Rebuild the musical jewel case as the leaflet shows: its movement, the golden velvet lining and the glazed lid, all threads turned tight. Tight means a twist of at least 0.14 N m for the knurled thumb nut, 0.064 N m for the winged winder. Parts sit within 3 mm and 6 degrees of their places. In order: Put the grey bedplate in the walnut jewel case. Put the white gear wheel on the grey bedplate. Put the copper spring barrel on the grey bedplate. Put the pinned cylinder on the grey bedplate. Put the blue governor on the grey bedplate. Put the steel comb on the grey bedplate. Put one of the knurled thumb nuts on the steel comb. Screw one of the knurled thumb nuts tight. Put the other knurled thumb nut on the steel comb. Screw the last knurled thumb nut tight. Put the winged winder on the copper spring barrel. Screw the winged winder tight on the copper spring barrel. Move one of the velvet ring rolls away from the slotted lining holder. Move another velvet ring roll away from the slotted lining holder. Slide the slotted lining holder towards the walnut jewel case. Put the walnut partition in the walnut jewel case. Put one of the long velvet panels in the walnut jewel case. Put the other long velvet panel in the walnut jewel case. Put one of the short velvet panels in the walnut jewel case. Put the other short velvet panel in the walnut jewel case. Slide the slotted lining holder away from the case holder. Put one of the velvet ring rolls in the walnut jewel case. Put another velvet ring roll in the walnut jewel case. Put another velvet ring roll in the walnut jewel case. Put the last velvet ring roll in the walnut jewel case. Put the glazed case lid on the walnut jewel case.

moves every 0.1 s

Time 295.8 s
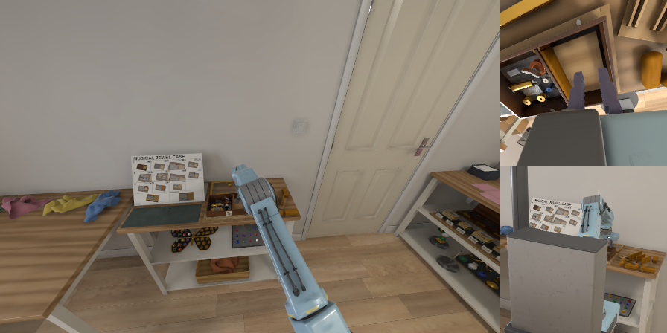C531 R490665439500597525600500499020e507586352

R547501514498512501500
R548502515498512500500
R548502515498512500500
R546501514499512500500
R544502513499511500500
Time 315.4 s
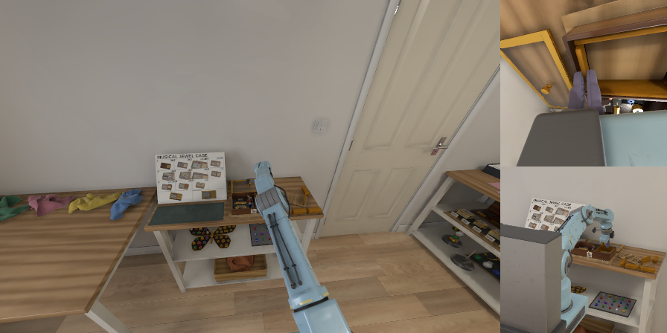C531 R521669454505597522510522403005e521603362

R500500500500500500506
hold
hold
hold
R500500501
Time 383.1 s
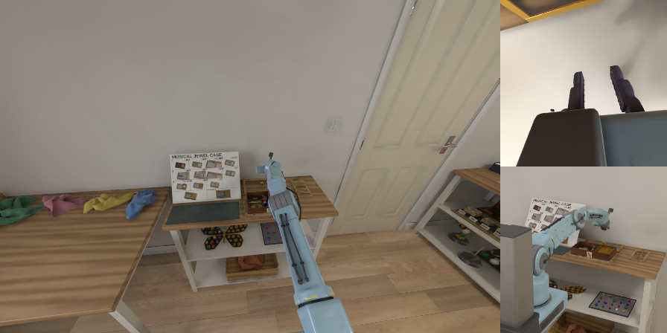C531 R528650488491557581401500489036e532609365

hold
hold
hold
R497499500
R494499500
R494500500
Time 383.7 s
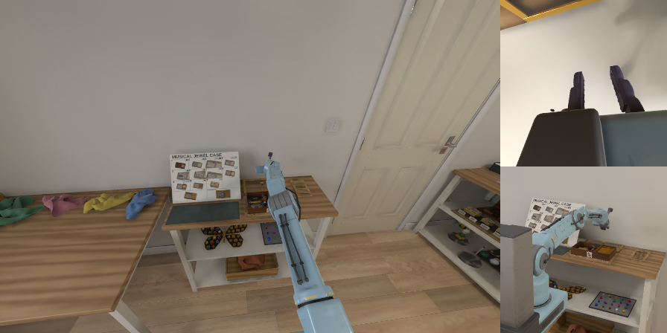C531 R526649488491557581401500489036e532610365

hold
hold
R501500500
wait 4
R500502500
R500508500e500508500
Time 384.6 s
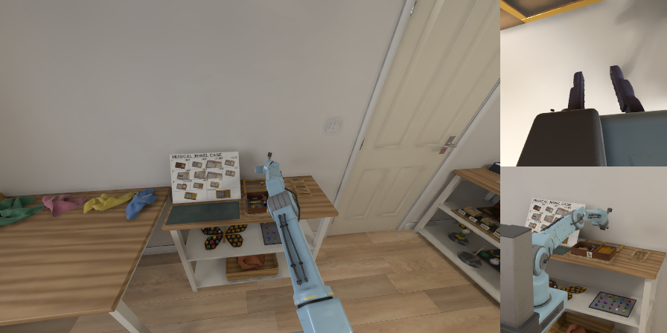C531 R526650488491557581401500489036e532610365

R500517500e500517500
R500524500e500523500
R500527500e500524500
R500524500e500523500
R500523500e500523500
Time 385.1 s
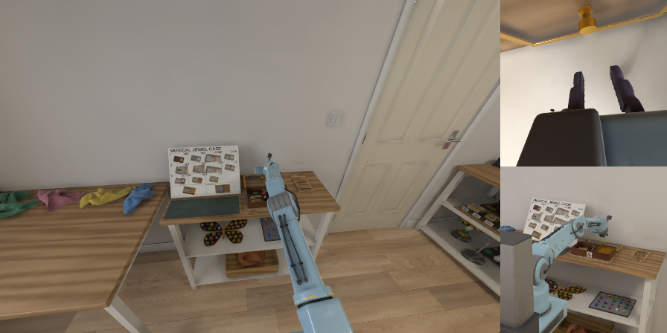C531 R526651488491557581401500489036e532611365

R500522500e500522500
R500519500e500520500
R500512500e500515500
hold
hold
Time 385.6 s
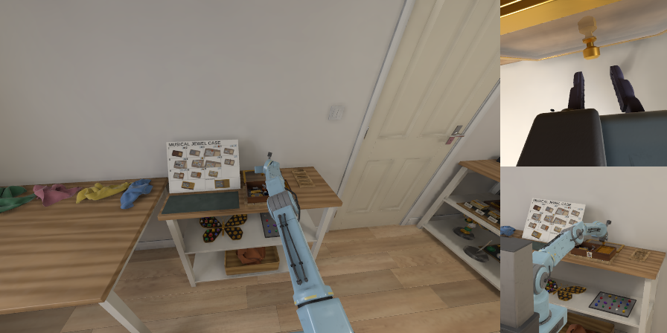C531 R526649488491557581401500489036e532610365

hold
hold
hold
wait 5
R501505501
R501510501
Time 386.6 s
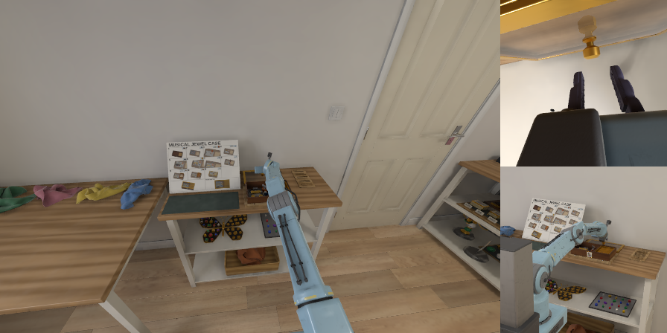C531 R526650488491557581401500489036e532611366

R501513501499500500500
R500511501
R500511501
R499511500
R497506499
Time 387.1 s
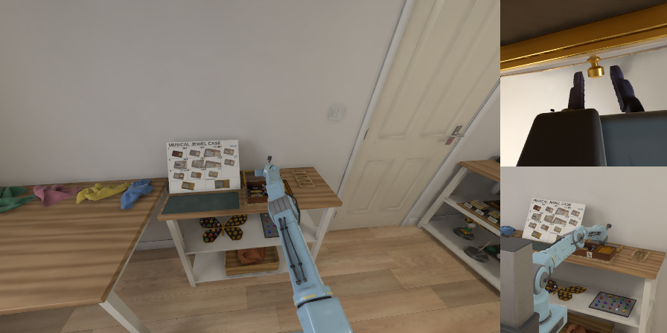C531 R526656489491558581401500489036e533616366

R496503499
R497500500
hold
hold
R500500500
R500500500500500500464
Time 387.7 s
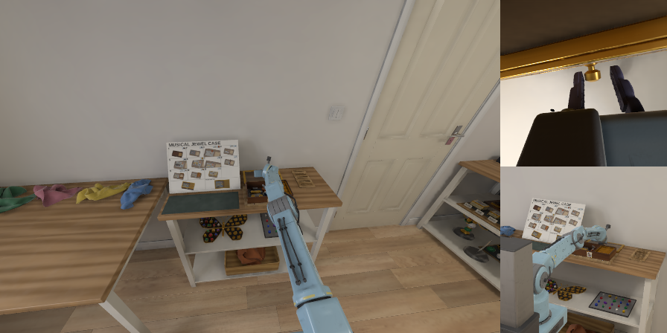C531 R525657488491558581401500489036e532617366

hold
hold
hold
hold
hold
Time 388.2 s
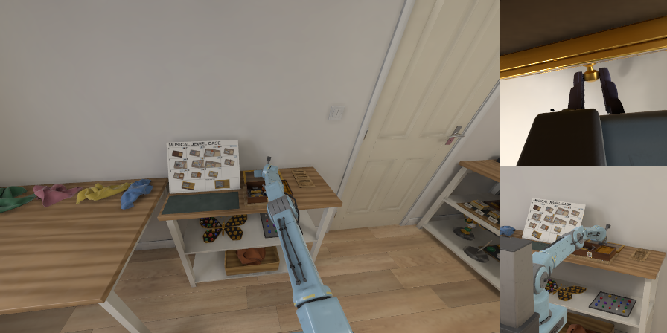C531 R525657488491558581401500489021e532616366

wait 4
R501500500
hold
hold
hold
R500490500
R500480500
R500471499
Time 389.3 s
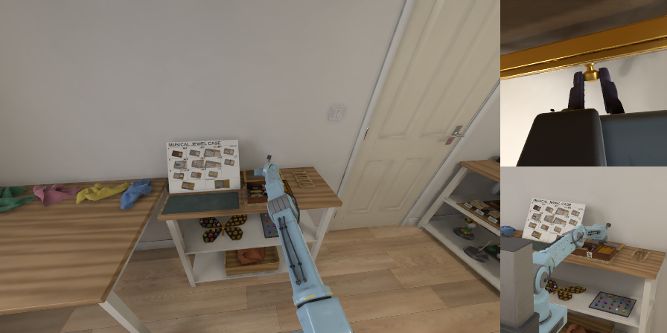C531 R525653488491558581401500489021e532614366

R500470498
R501472493
R502475487
R502481480
R502490475
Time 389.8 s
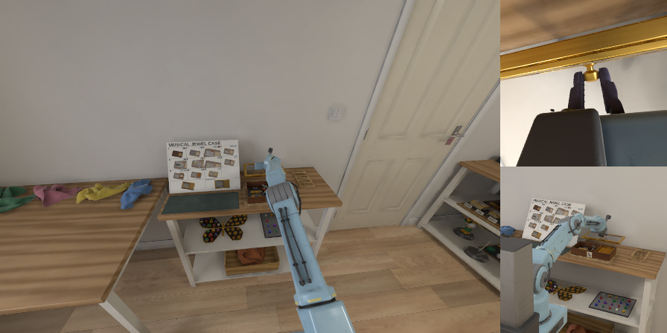C531 R526640483491558581401500489021e529594361

R502495472
R503498467
R504500463
R504500461
R504500462
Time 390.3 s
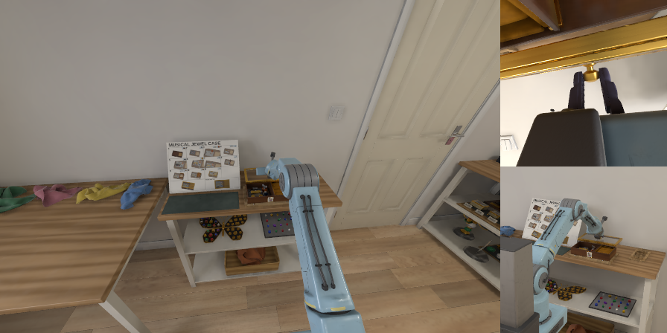C531 R528639465491558581401501489021e539570352

R504500462
R505500463
R504501465
R504502468e522487486
R504505476e516493491
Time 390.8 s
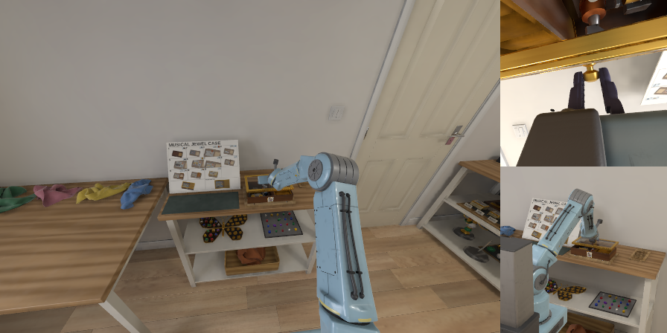C531 R529638445491558581401500489021e556558343

R503507484e512498496
R502505493e507500499
Re502500500
hold
hold
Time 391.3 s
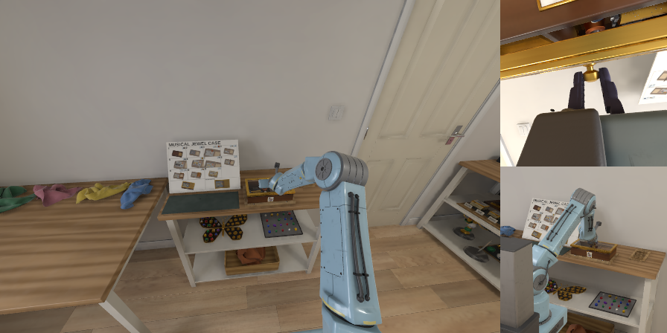C531 R530641441491558581401500489021e559558342

hold
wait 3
R501499501498500501500
R501499503496500502500
R500500502497500502500
R500503501
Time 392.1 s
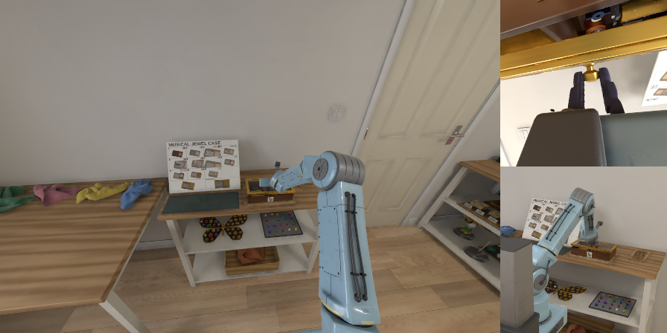C531 R531641442490561579401498489021e557557342

R501504500
R500503499
R498501497
R497500496
R497500497
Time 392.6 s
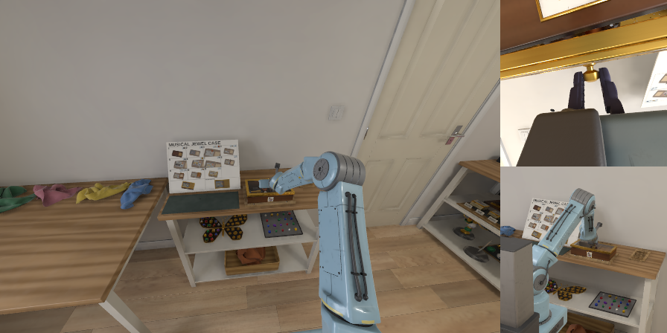C531 R530642441490561578401497489021e558558343

R499501498502500499500
R499503498
R499503498502500499500
R500503499502500499500
R500503499502500500500
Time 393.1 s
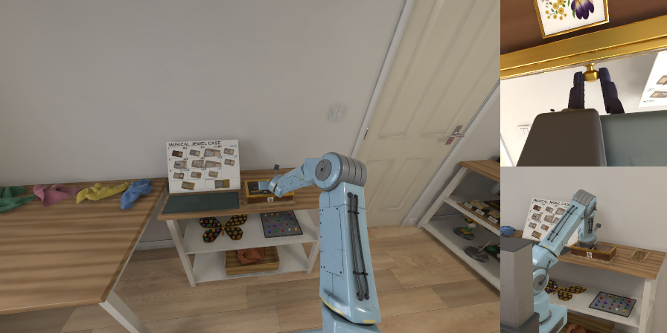C531 R530644441491558581401500489021e559559343

R501503500
R501504501
hold
R500500500
hold
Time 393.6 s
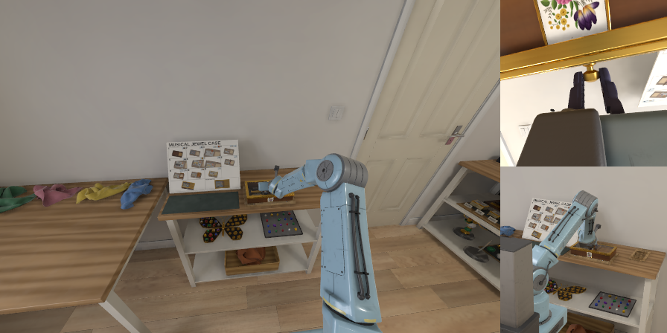C531 R530644441491558581401500489021e561560344

hold
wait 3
R501500500500500500511
hold
hold
hold
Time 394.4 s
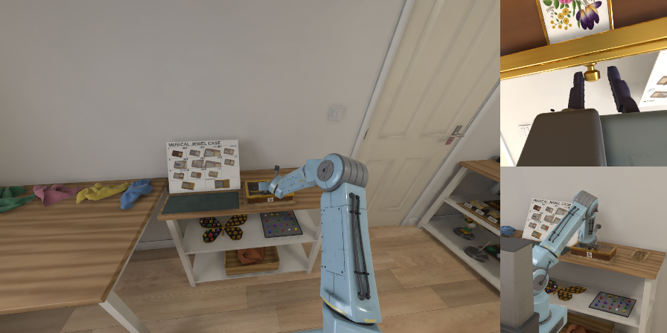C531 R530644441491558581401500489032e561560344

hold
R501500500
R502500500
R502500500
hold
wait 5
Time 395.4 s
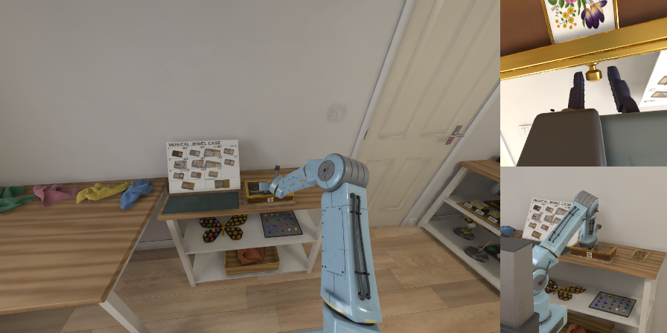C531 R531644441491558581401500489032e561560344

R500488495
R500475490
R501463482
R503461477
R504457473
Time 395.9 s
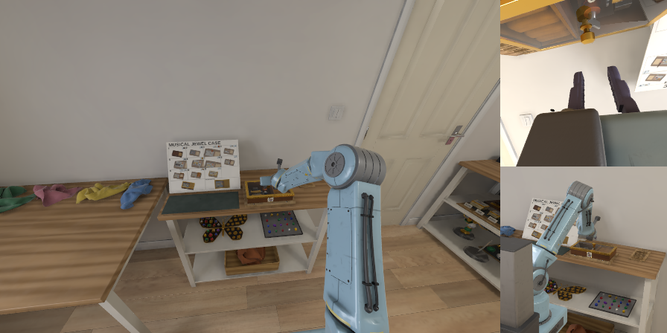C531 R532628433491557581401500489032e560549334

R503459473
R501466478
R501474483
R500486491
hold
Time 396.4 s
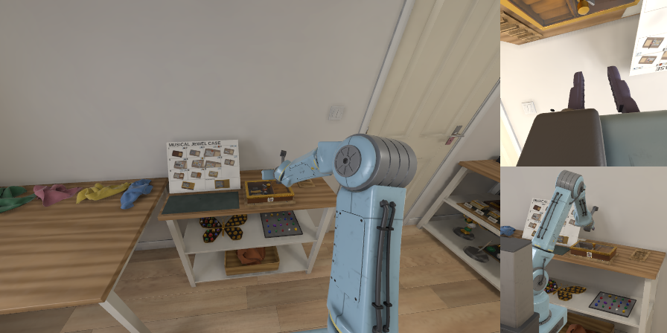C531 R532614424491557581401500489032e556537319

hold
hold
hold
R501500500
hold
hold
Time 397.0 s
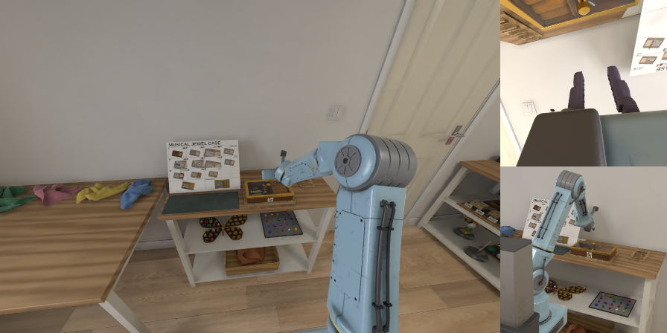C531 R533614424491557581401500489032e556537318

hold
hold
hold
hold
hold
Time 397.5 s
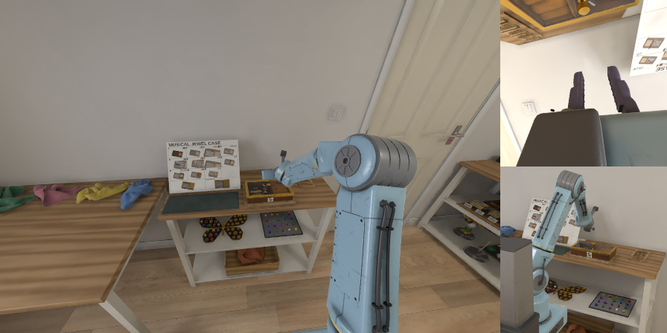C531 R533614424491557581401500489032e556537318

hold
hold
hold
hold
hold
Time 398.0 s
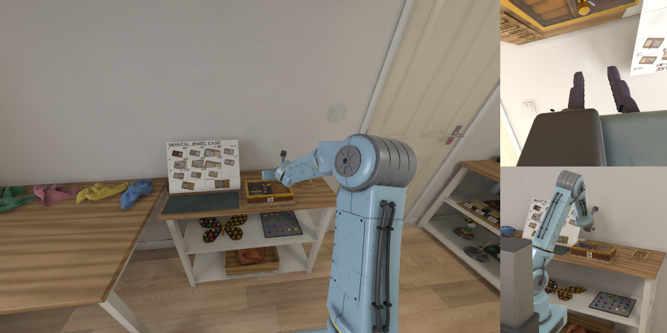C531 R533614424491557581401500489032e556537318

done
